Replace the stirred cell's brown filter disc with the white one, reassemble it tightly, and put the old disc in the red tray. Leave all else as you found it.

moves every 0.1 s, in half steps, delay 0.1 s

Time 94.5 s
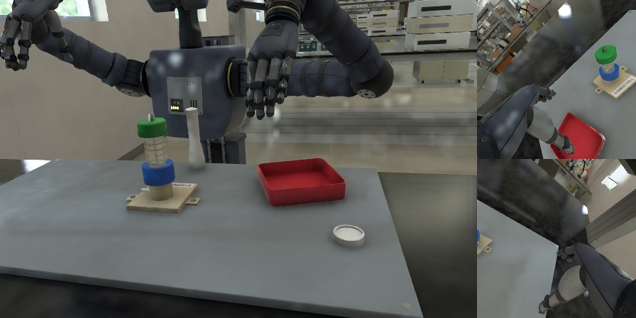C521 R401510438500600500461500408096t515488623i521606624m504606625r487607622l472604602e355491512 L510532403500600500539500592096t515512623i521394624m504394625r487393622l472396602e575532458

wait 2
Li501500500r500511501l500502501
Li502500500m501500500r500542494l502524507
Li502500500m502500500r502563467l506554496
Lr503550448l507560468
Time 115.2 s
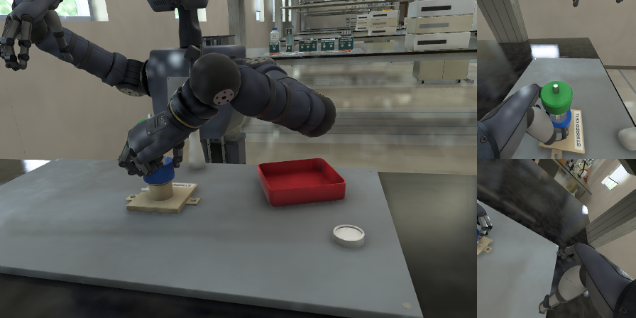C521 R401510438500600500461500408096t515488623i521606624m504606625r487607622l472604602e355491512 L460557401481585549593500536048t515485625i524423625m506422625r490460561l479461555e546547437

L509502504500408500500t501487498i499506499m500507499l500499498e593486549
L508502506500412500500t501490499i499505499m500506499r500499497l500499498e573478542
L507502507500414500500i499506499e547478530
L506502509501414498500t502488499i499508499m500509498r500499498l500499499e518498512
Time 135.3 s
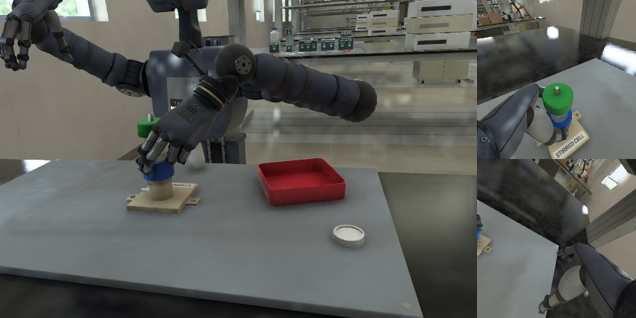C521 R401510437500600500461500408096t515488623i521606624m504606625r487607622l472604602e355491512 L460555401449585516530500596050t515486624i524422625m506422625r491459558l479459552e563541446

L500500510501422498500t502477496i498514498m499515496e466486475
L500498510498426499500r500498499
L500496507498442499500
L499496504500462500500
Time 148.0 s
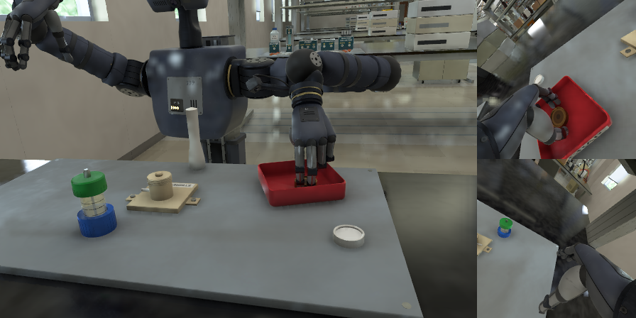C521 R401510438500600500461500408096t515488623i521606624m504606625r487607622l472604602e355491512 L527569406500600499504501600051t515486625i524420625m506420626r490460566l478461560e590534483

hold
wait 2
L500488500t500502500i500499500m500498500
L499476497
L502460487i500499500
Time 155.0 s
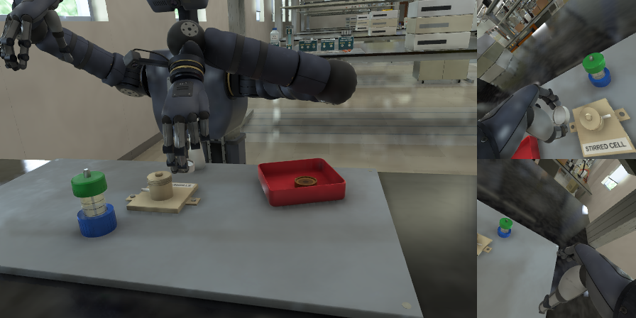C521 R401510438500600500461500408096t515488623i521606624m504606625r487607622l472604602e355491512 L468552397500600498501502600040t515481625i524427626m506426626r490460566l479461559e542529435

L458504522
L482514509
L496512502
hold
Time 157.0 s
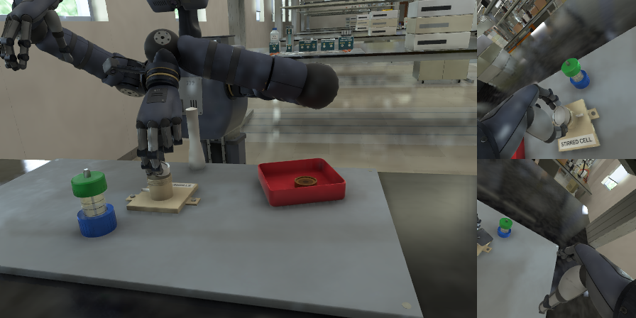C521 R401510438500600500461500408096t515488623i521606624m504606625r487607622l472604602e355491512 L459557402500600499501502600040t515481625i524427626m506426626r490460566l479461559e538531433

hold
L500502500t500501500i500498500m500499500
hold
Lt500503500i500496500m500496500
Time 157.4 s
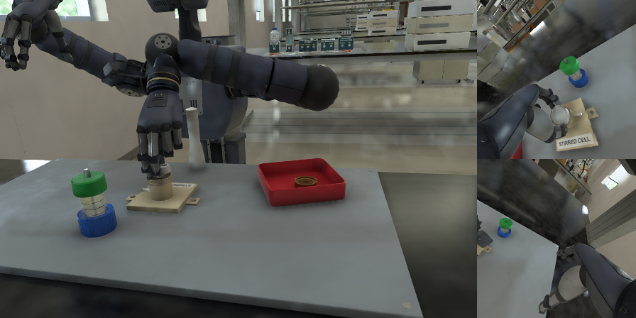C521 R401510438500600500461500408096t515488623i521606624m504606625r487607622l472604602e355491512 L459558402500600499501502600041t515481625i524425626m506425626r490460566l479461559e538532433

Lt500505500i500495500m500495500
hold
hold
hold
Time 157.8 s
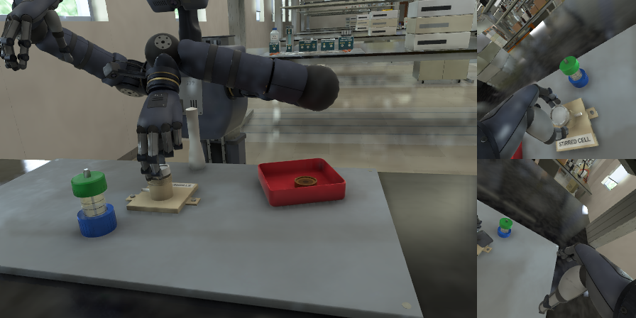C521 R401510438500600500461500408096t515488623i521606624m504606625r487607622l472604602e355491512 L459558402500600499501501600050t515486625i524421626m506420626r490460566l479461559e538532433

hold
L500498500t500502500i500498500m500498500
L500488500
L500476500
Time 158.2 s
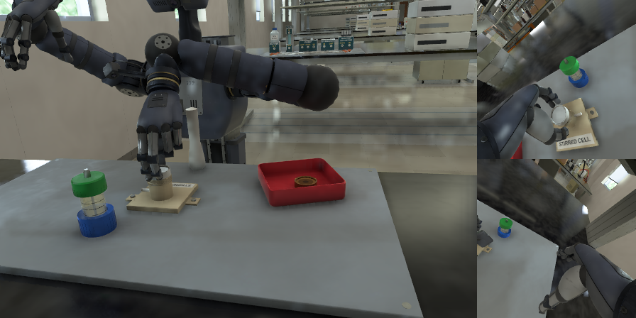C521 R401510438500600500461500408096t515488623i521606624m504606625r487607622l472604602e355491512 L459558402500600499501501600052t515486625i524420626m506420626r490460566l479461559e538532433

L500470500
L499472502e497480501
L499484502
L500494500
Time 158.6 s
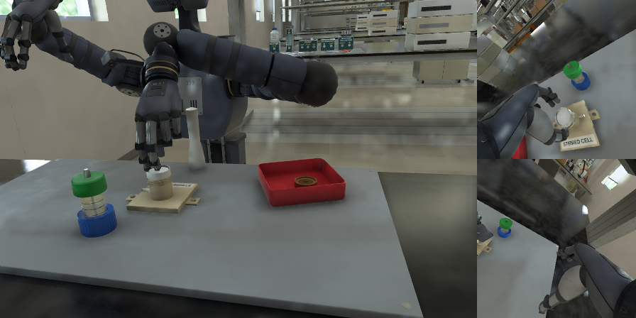C521 R401510438500600500461500408096t515488623i521606624m504606625r487607622l472604602e355491512 L459552402500600498501502600054t515488625i524418626m506418626r490460566l479461559e537528433

hold
L500500500
L498500499t500504500i500496500m500496500
L497500493499498504500t500509500i500491500m500491500
L495500482499498512500
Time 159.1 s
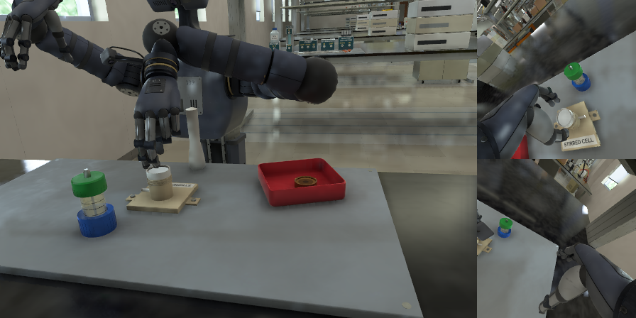C521 R401510438500600500461500408096t515488623i521606624m504606625r487607622l472604602e355491512 L459552401499600498501502600062t515491625i524414626m506414626r490460566l479461559e537528433

L488502465499494523500
L483504450499492533500
L482518444499492540500
L482530442498490545500
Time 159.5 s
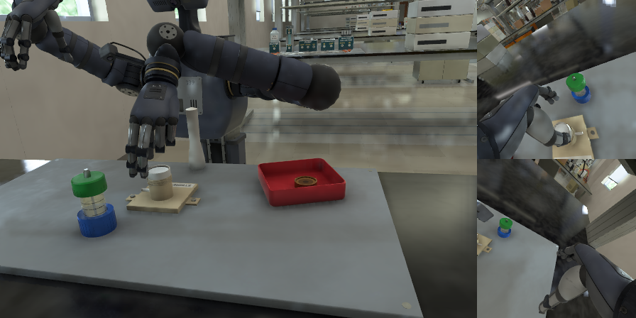C521 R401510438500600500461500408096t515488623i521606624m504606625r487607622l472604602e355491512 L455552393480598498496502600072t515496625i524410626m506410626r490460566l479461559e539532433

L483538447498490545500
L486538457499490540500
L489530470498492528500
L494520481499496516500
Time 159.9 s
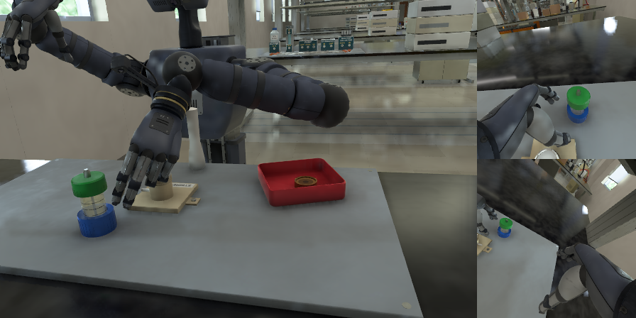C521 R401510437500600500461500408096t515488623i521606624m504606625r487607622l472604602e355491512 L451561381451587494488500599072t515497625i524410626m506410626r490460566l479461559e544543436

L497508493499498509500
L498502499
hold
hold
L493504500
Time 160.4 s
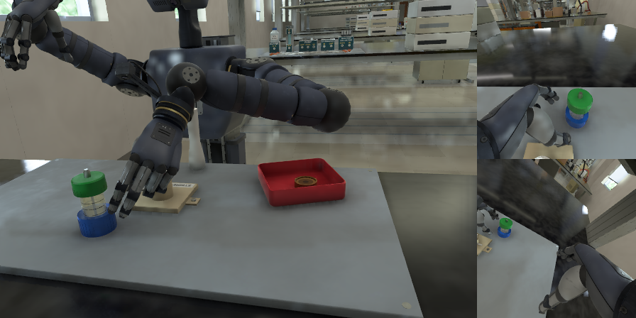C521 R401510438500600500461500408096t515488623i521606624m504606625r487607622l472604602e355491512 L450562380447585493487500599072t515497625i524410626m506410626r490460566l479461559e545544436

L484508499
L469514496500502500500e475500490
L460518495e467500487
L460520495
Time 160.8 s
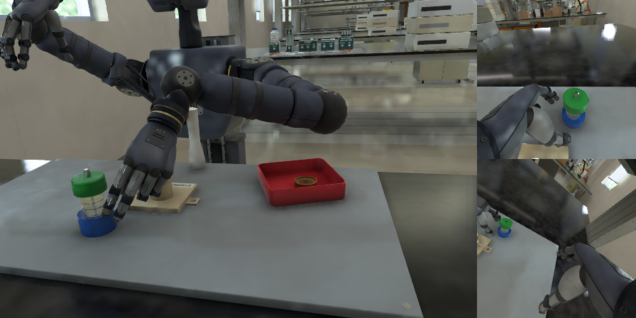C521 R401510438500600500461500408096t515488623i521606624m504606625r487607622l472604602e355491512 L445564380447585494488500599072t515497625i524410626m506410626r490460566l479461559e540545434

L466522496t500497500i500504500m500504500
L477520499t500496500m500505500
L488516499t500496500i500504500
L496508499t500497500i500501500r500500499
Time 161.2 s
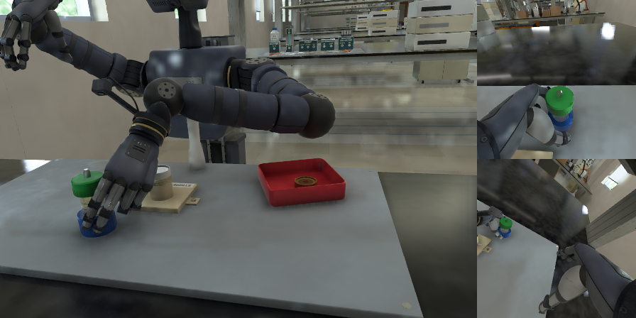C521 R401510438500600500461500408096t515488623i521606624m504606625r487607622l472604602e355491512 L439568379447585494488500599065t515494625i524413626m506414626r490460566l479461559e536547433

Lt500488500i499506500m500506499r500500498l500500498
Lt500498500i500501500m500502500r500500499l501500500
Lt500490499i500506500m500506499r500500499l501500499
Lt500497500m500505500r500500501l500500501
